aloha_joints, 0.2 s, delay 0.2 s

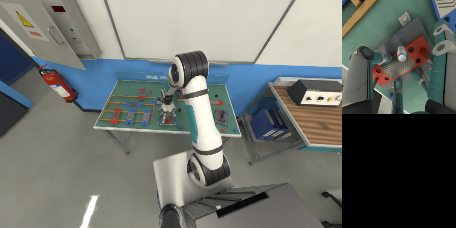R joints -4 39 109 0 32 113, 558 37 34, 0 0 -100, -33 -94 0, 62, tips 0 -39 141, 104 -35 136, 22 31 142, -23 32 142, -106 -34 135. Torso joints 692. Base. Camera 13 167 828, 55 -16 -82, -27 -96 0
[-0.072, 0.679, 1.908, 0.008, 0.555, 1.970, 0.39, 0.000, -0.039, 0.141, 0.104, -0.035, 0.136, 0.022, 0.031, 0.142, -0.023, 0.032, 0.142, -0.106, -0.034, 0.135, 0.692, 0.000, 0.000, 0.000]

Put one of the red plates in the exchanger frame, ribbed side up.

[-0.075, 0.530, 1.927, 0.004, 0.683, 1.984, 0.31, 0.000, -0.031, 0.137, 0.103, -0.034, 0.137, 0.020, 0.027, 0.140, -0.020, 0.027, 0.141, -0.104, -0.034, 0.137, 0.692, 0.000, 0.000, 0.000]
